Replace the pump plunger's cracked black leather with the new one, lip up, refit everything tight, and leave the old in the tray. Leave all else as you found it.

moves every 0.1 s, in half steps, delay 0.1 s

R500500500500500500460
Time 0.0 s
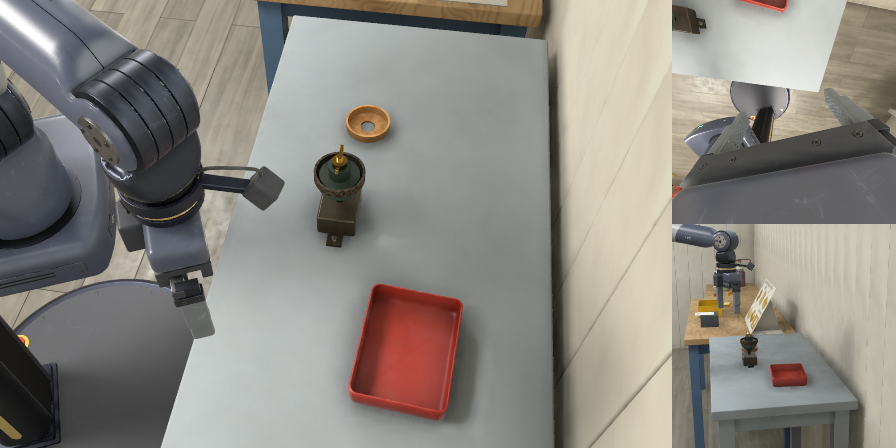C555 R459653337500600500525500403110e397573391

R506504513500506500460
R517510532500514500460
R528518553500524498467
R537526571500532498500
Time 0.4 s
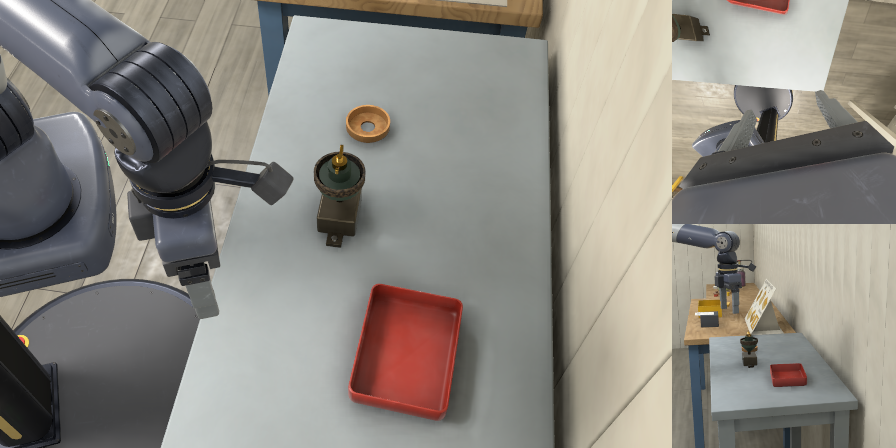C555 R462655342500600500517500402083e397573392

R542528581500536500500
R544528583502536500500
R545530584502536500500
R542530583502536500500
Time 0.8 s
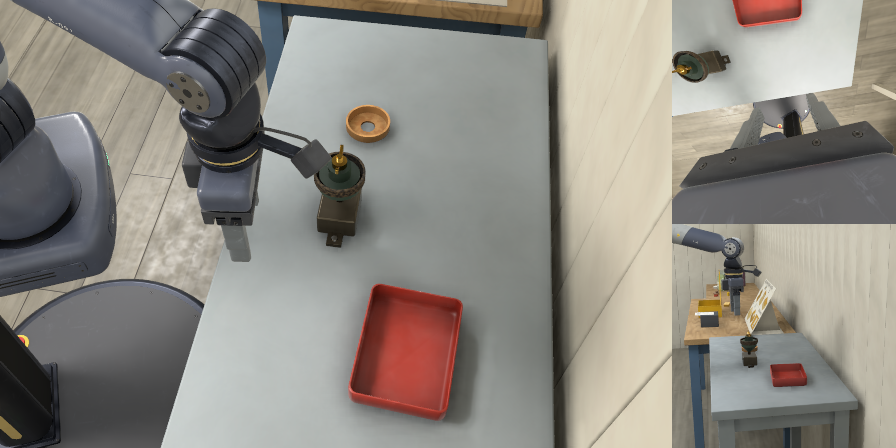C555 R471661360500600500490500400063e399573395

R542530583500536500500
R544532583500536500500
R545534584502536498500
R544532583502536498500
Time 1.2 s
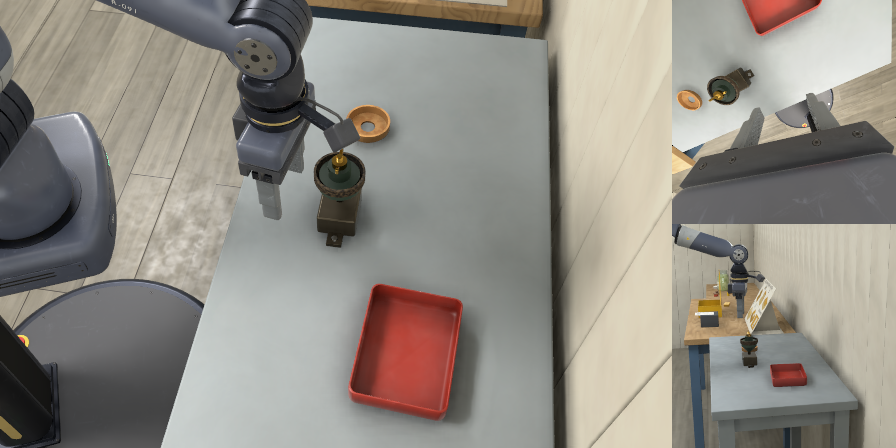C555 R479667376499600499467499406063e405574397

R542532581502536500500
R544532583502538500500
R544534581502536498500
R542536581502536498500
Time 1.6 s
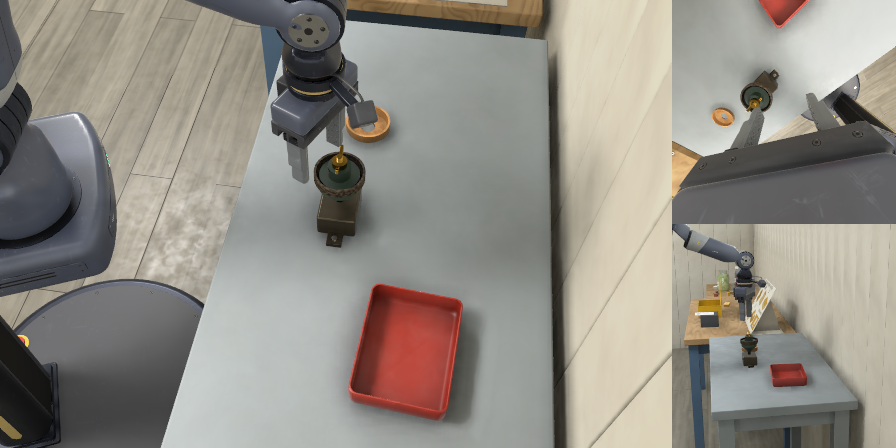C555 R490676397500600500439499421063e414577401

R536532570502536500500
R528528555500536500500
R519522536500532500500
R510514517502526498500
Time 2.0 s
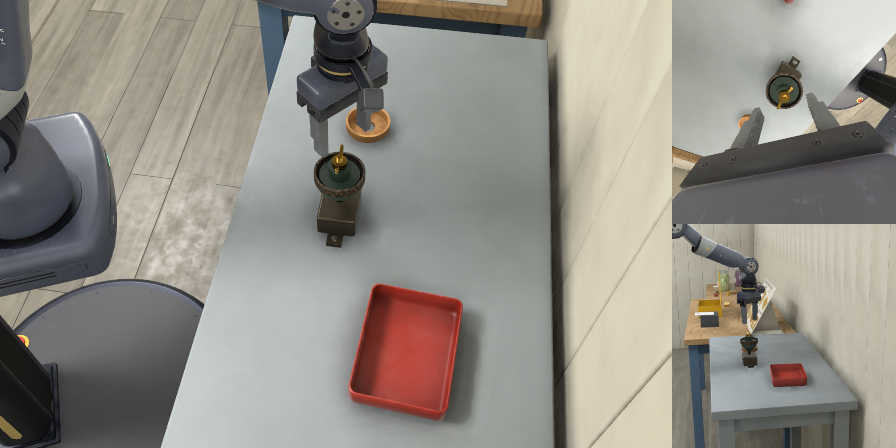C555 R498683411499600499420499440063e424581406

R503508506502518498500
hold
hold
hold
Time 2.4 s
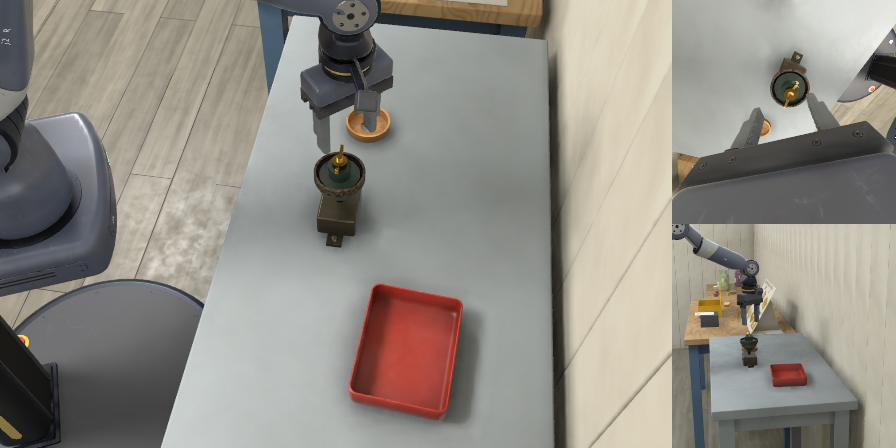C555 R499685413500600500414500449063e426582407

hold
R498498498
R497498496
hold
R498498498
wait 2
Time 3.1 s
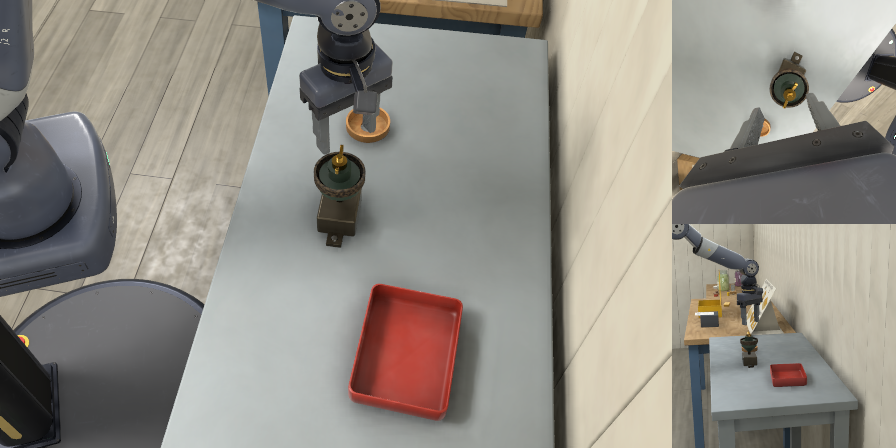C555 R499684412500600500414500449063e426582407

R492502499500512500474
R486508498500524500500
R485518496500528500500
R492528497500528500500
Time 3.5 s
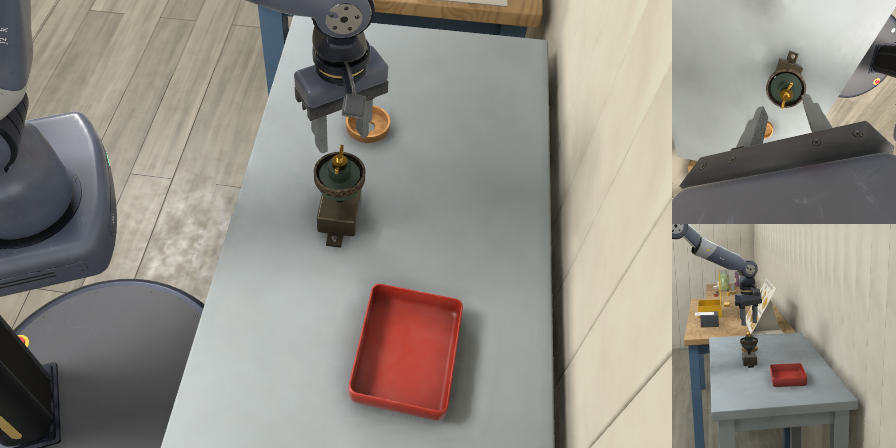C555 R497686412500600500409500459047e425582407

R496536499500526500500
R498538498500524500500
R498530498500516500500
R498522500
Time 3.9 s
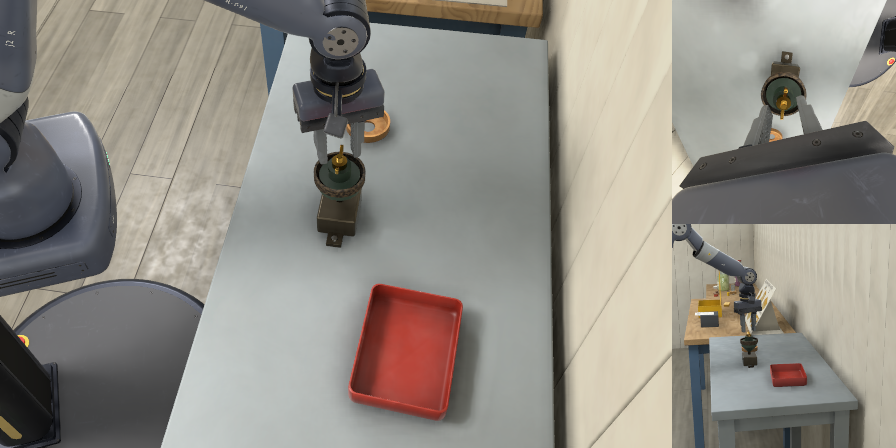C555 R496694412500600500403500477037e428583407

R500516500
R500512500
hold
hold
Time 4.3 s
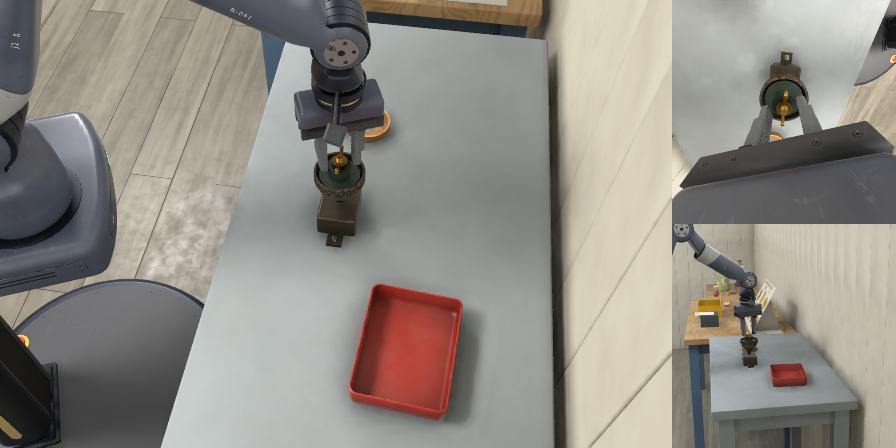C555 R496697412500600500402500478037e430585407

R498498498500500500462
hold
hold
hold
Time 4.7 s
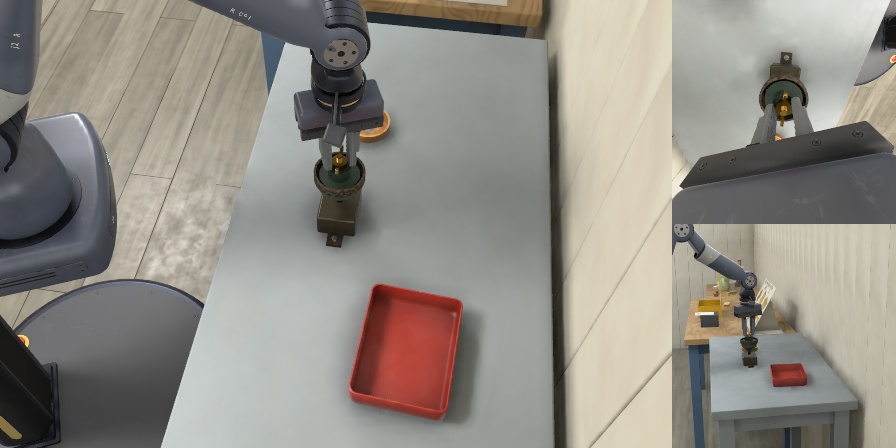C555 R496697412500600500402500478024e430585407

hold
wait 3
R498500498500456500500
R498500498500412500500
R498500498500396500500
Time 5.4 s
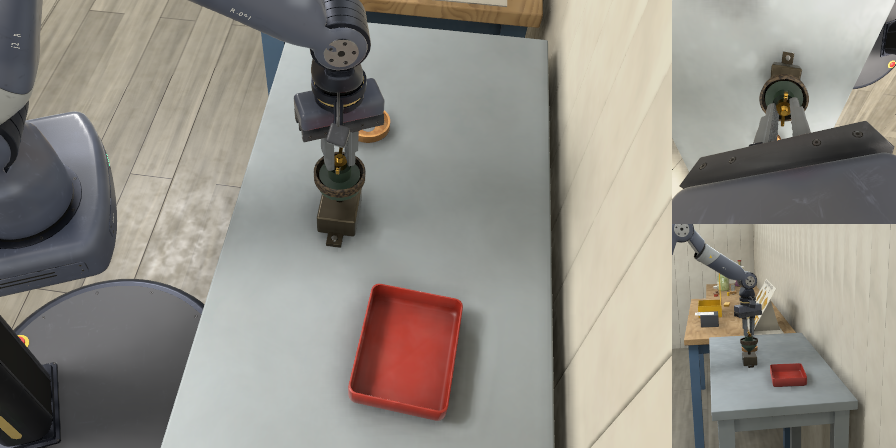C555 R496697412500600500406500465019e430585407

R498500498500394500500
R498500498500394500500
R496500499500394500500
R496500499500394500500
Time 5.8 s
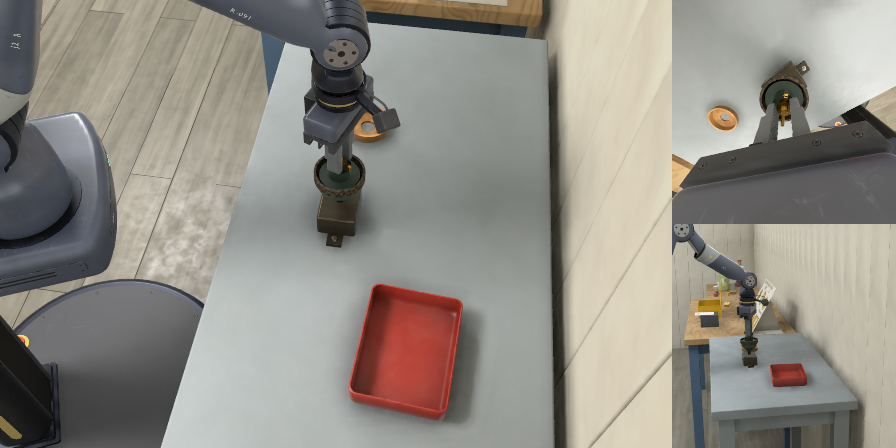C555 R496697412500600500459500409019e430585407

R496500499500400500539
R496500499500440500500
hold
hold
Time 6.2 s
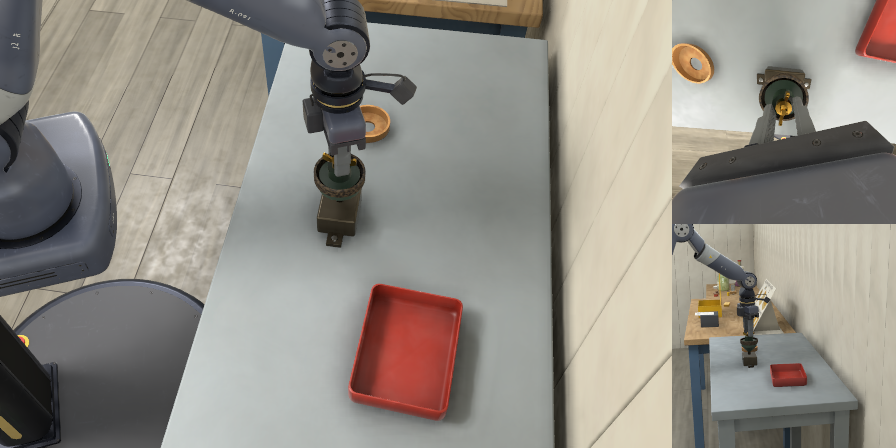C555 R496697412500600500521500402027e430585407

hold
R500498498
hold
hold
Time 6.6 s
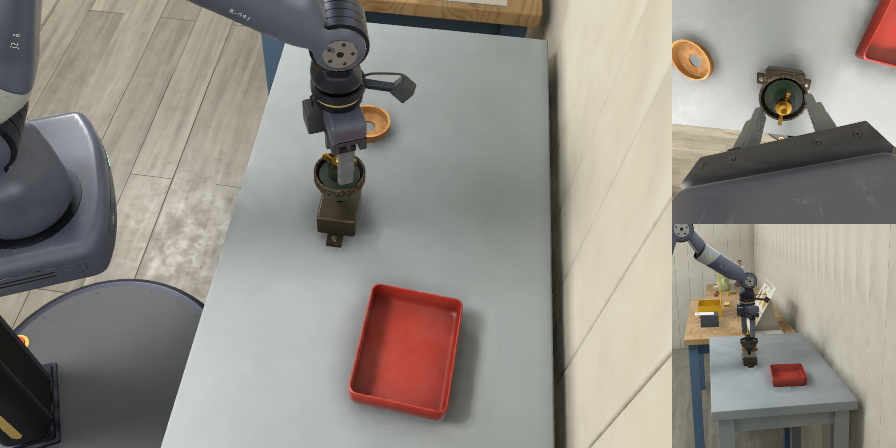C555 R496697412500600500524500403058e430585407

hold
R497496490
R489496477
R474496463
R467496454
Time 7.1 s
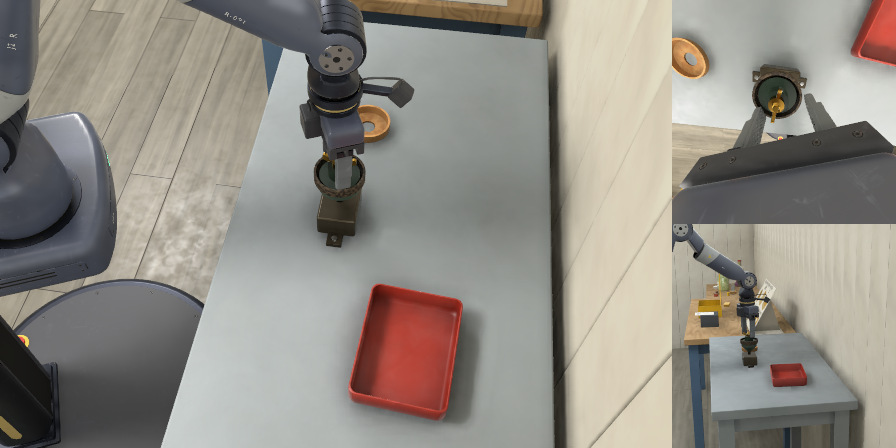C555 R494697408500600500524500403058e429584406

R487498449
R515498449
R546500467
R563500489
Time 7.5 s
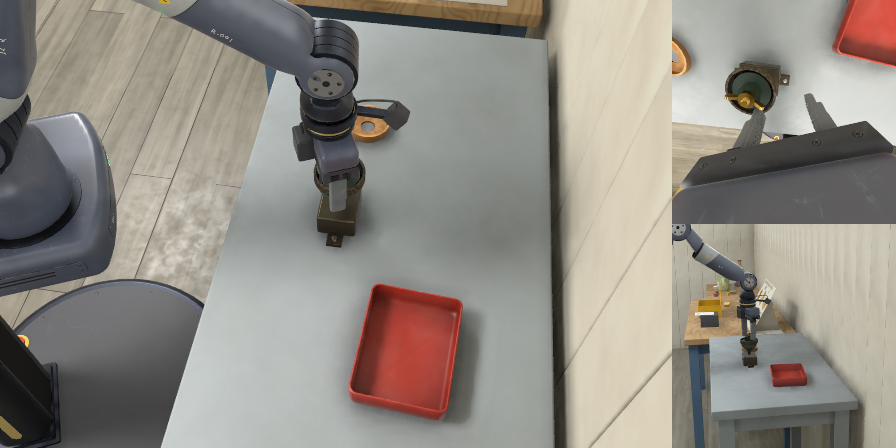C555 R494696399500600501524501403059e428583402

R561498519
R545498544498500498500
R510498553
R479500552
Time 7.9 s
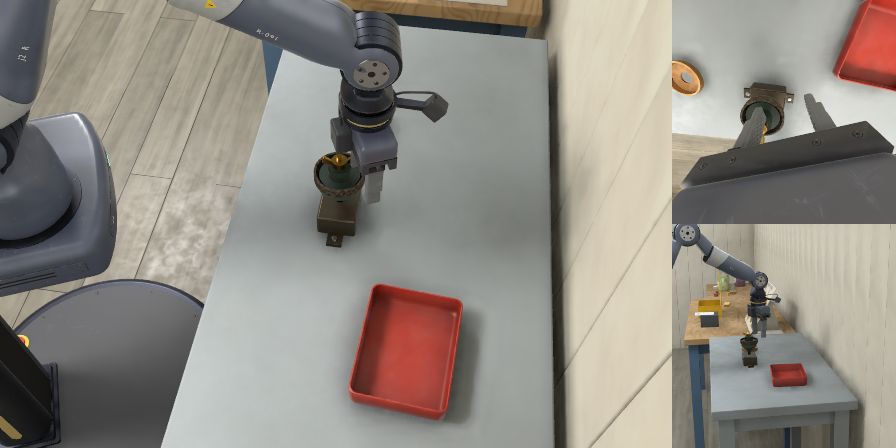C555 R505696404500600499525500403058e436588403

R452498531
R434498508
R438498479
R453500456
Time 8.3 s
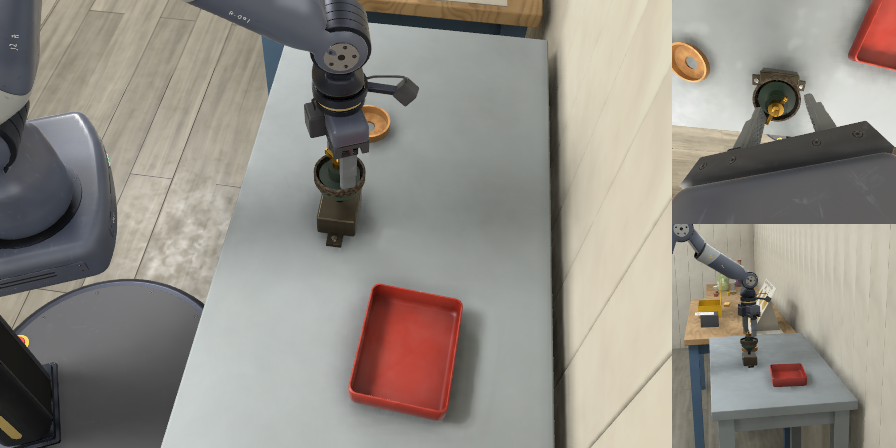C555 R495696409500600499525499403058e430585406

R488500445
R519498447
R548498467
R562498493
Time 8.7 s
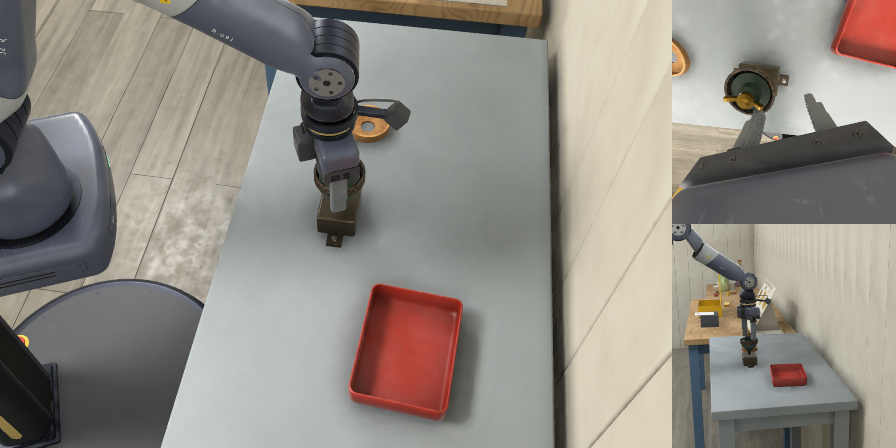C555 R493696399500600500525500403059e428583402

R560498522
R545498544
R510500555
R477500550
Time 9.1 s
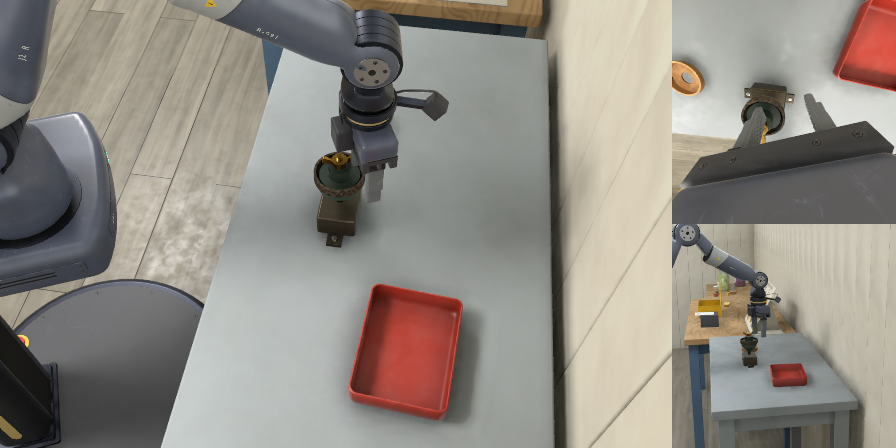C555 R505696404500600499525500403058e436588403

R450498530
R434498506
R440498476
R455498454
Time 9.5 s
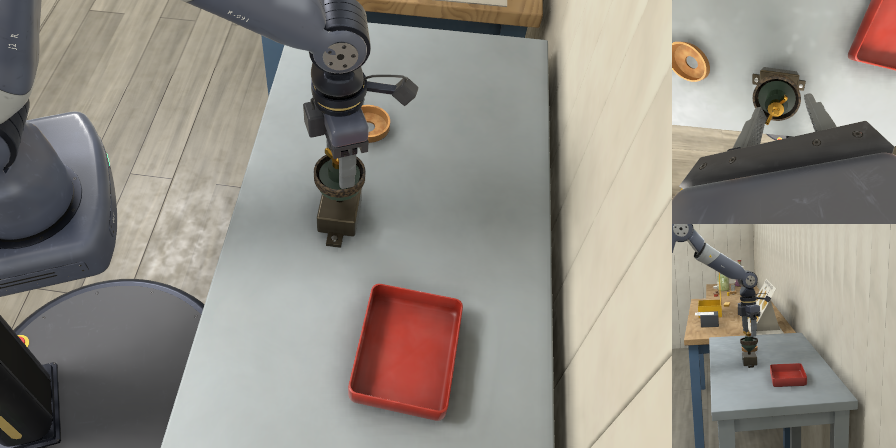C555 R495696409500600499524499403058e430584406

R488500443
R521500448
R548500471
R564498495
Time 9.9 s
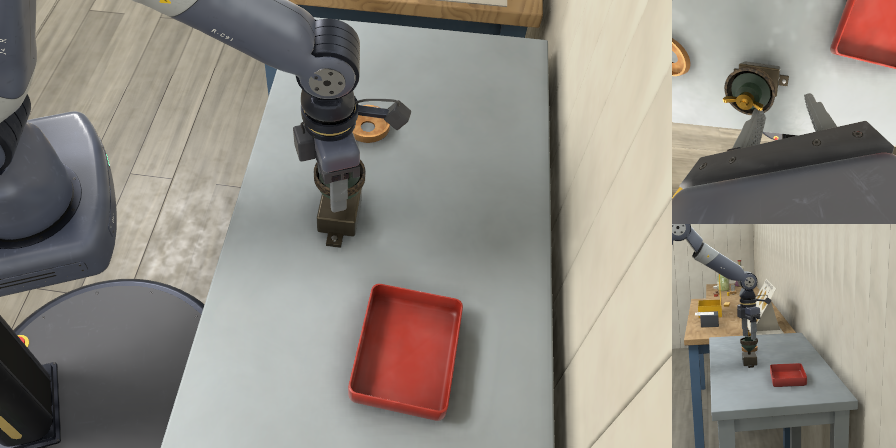C555 R495696398500600500525500403058e428583402

R558498522
R542498542
R510498553
R475500550
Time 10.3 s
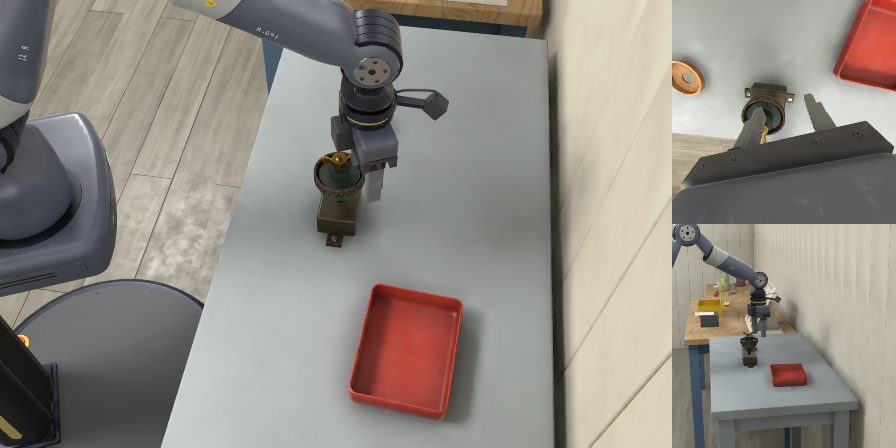C555 R505696403500600500525500403058e435588403

R448498530
R434498506
R440498474
R457500454
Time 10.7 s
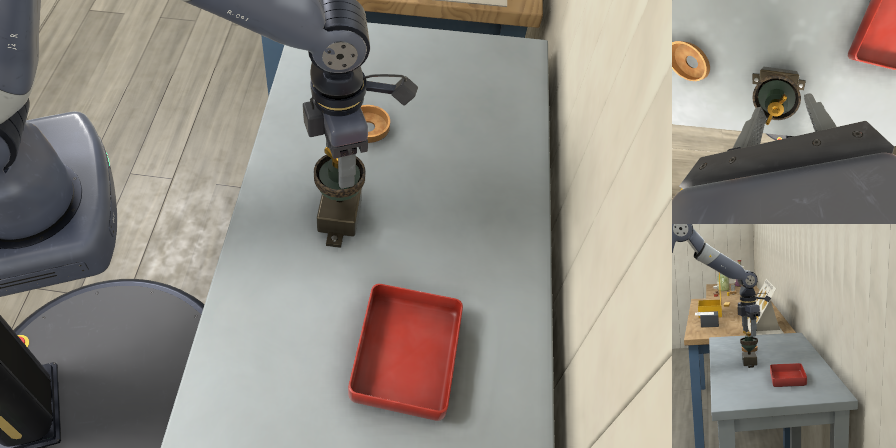C555 R496696409500600499524499403058e429584406

R490500445
R521498450
R548498471
R564498495
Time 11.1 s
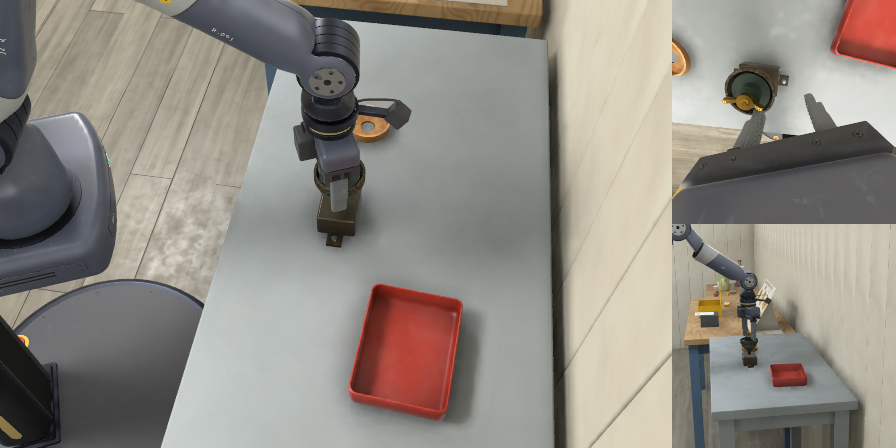C555 R495696398500600500525500403058e428583402

R558498524
R543498544
R508500553
R475500550
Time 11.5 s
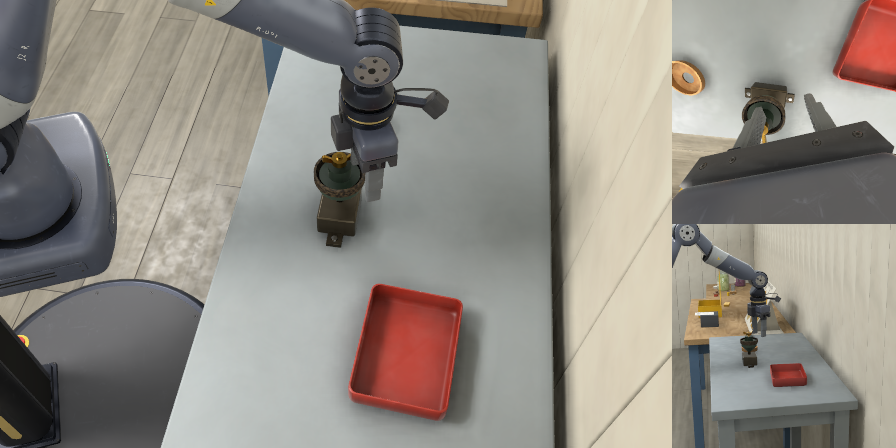C555 R505696404500600499525500403058e435588403

R447498528
R436498501
R444498474
R466498462502500500488
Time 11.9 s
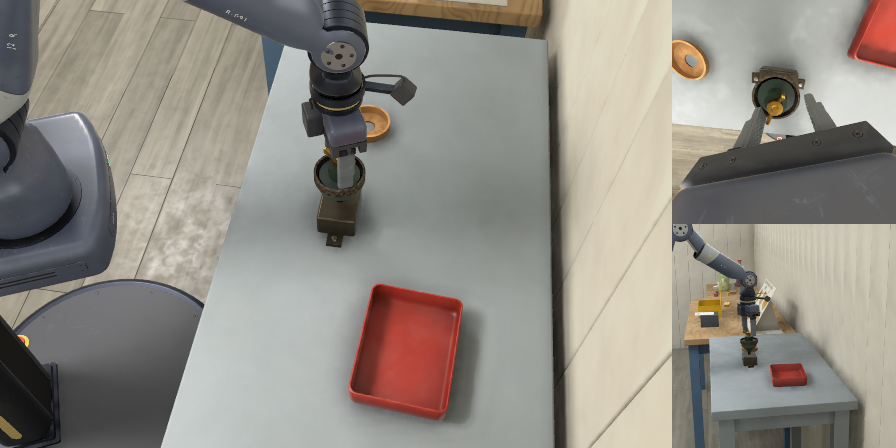C555 R494696408500600499525499403058e429584406

R500498502
R527498549
R525500547
R509500517500500500460
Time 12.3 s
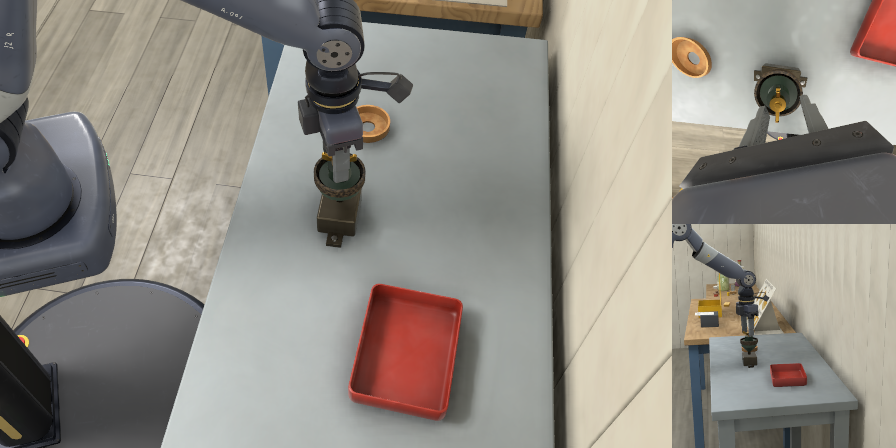C555 R496695411500600500525500403046e428584406

R500498500500500500460
R498498498500500500463
hold
hold
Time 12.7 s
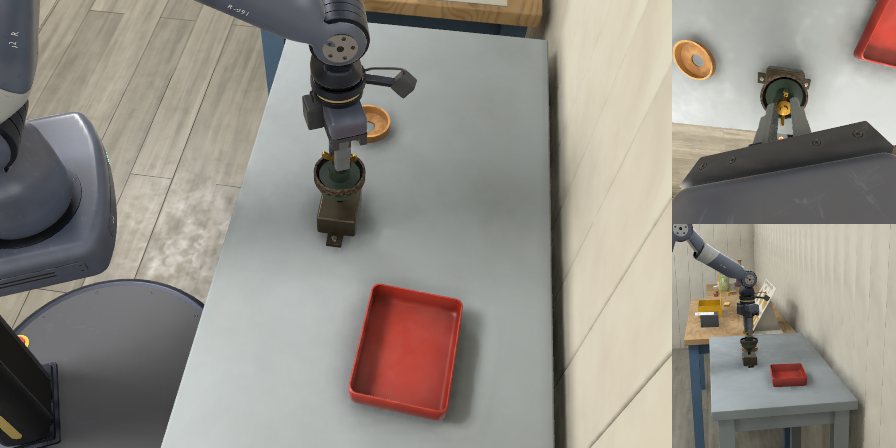C555 R496695412500600500525500403020e429584407

hold
R498498498500476500500
R498498498500434500500
R500496500500420500500
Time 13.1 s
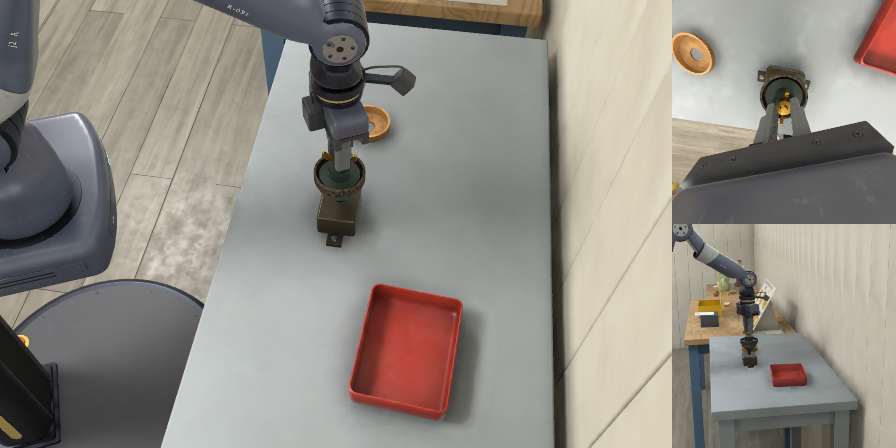C555 R496695412500600500537500407020e429584407

R500494500500444500500
R498492498500468500500
hold
R498492498500482500500
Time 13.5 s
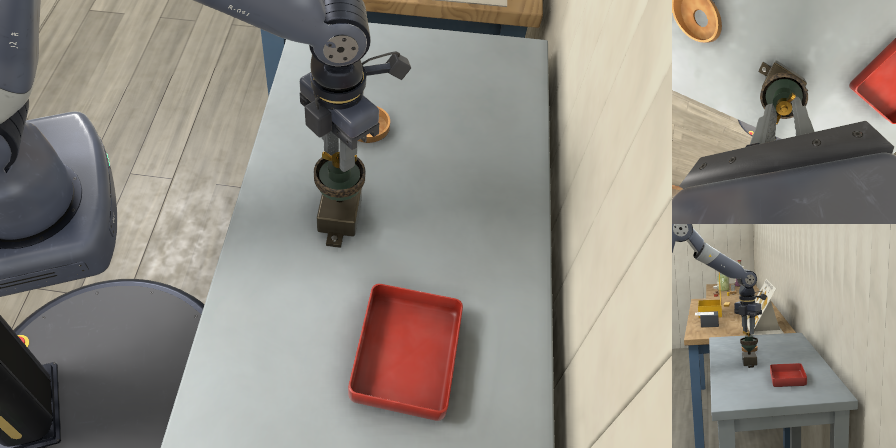C555 R496695412500600500562500421023e429584407

hold
hold
R498480498
R495460497
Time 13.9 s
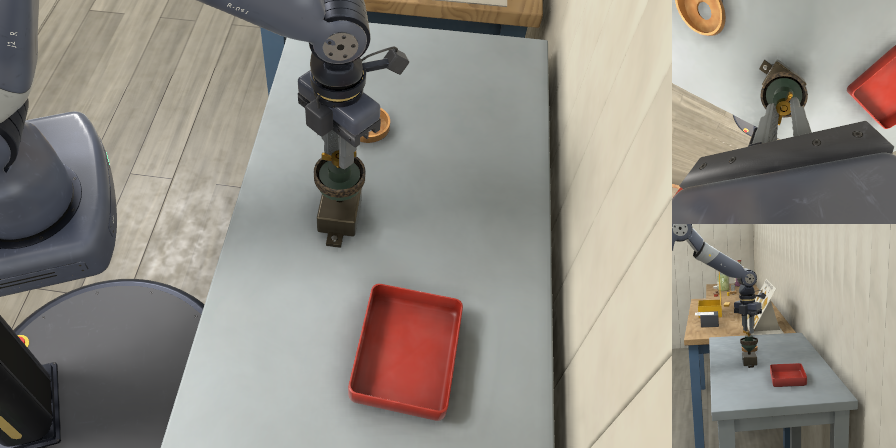C555 R496694412500600500567500426020e429584407

R483458482
R471472464
R454494444
R444518431
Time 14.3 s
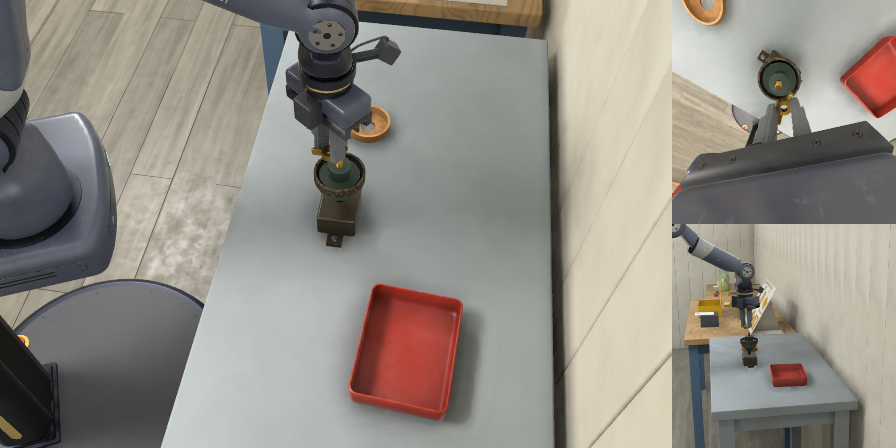C555 R492687406500600500568500426020e422580405

R444540431
R449558439
R458574449
R466584458
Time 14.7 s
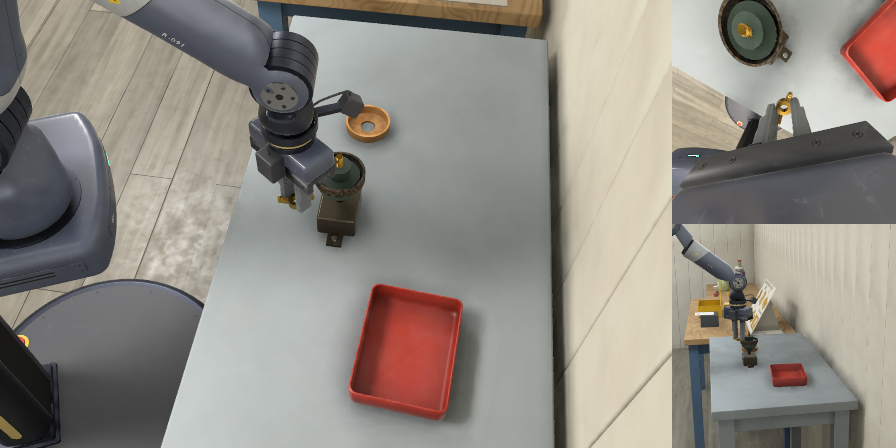C555 R480697392500600501568501426020e419579400

R475590469
R481594479
R488586488
R495574493
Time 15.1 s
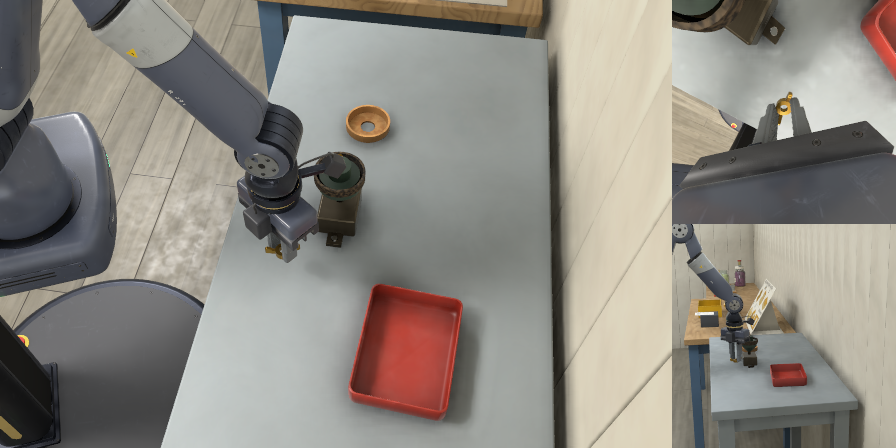C555 R475715387499600501568501426020e430585395

R498552498
R498528500
R498510500
hold
